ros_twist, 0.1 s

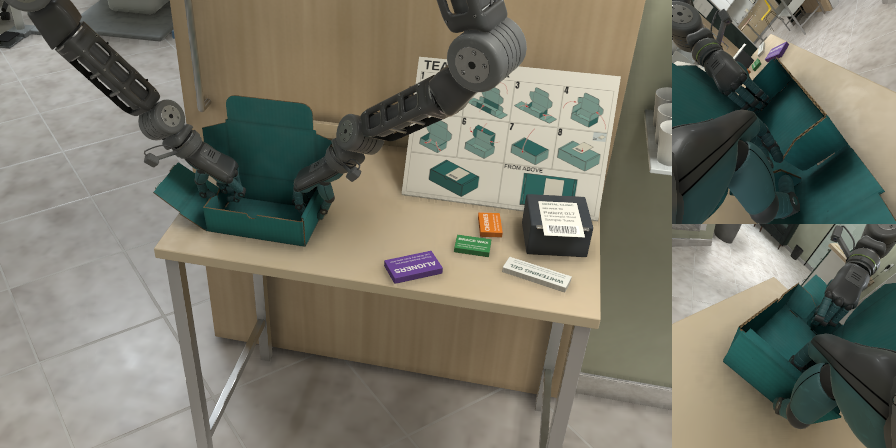R 81 -54 824, 8 -4 -100, -22 97 -6, 5, tips 16 39 122, 22 60 125, 4 59 125, -12 58 121. L 47 149 826, 18 3 -98, -17 99 0, 10, tips 18 -29 106, 18 -65 107, 6 -44 78, -10 -41 64. Base. Camera -1166 -656 1807, 74 33 -59, 40 -92 -1

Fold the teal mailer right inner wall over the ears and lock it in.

right_twist: {linear: {x: 0.000, y: 0.000, z: 0.000}, angular: {x: 0.00, y: 0.00, z: 0.00}}
right_gripper: {position: 0.000}
right_thumb: {thumb_x: 0.000, thumb_y: 0.000, thumb_z: 0.000}
right_index: {index_x: 0.000, index_y: 0.000, index_z: 0.000}
right_middle: {middle_x: 0.000, middle_y: 0.000, middle_z: 0.000}
right_ring: {ring_x: 0.000, ring_y: 0.000, ring_z: 0.000}
left_twist: {linear: {x: 0.002, y: 0.002, z: 0.008}, angular: {x: 0.00, y: 0.00, z: 0.00}}
left_gripper: {position: 0.010}
left_thumb: {thumb_x: 0.000, thumb_y: 0.000, thumb_z: 0.000}
left_index: {index_x: 0.000, index_y: 0.000, index_z: 0.000}
left_middle: {middle_x: -0.002, middle_y: -0.007, middle_z: -0.012}
left_ring: {ring_x: 0.000, ring_y: 0.000, ring_z: 0.019}
cmd_vel: {linear: {x: 0.000, y: 0.000}, angular: {z: 0.00}}
